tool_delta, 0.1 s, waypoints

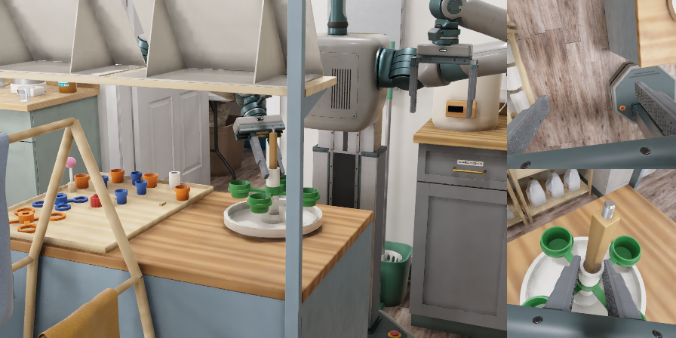R 49 478 1765, 26 71 -66, -93 0 -37, 33. L 473 315 1763, 0 100 0, -91 0 42, 128. Base. Camera 618, 0 26 97, 100 0 0

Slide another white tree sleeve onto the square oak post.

R499500501500499501468 L500500500500500500500 B500499500
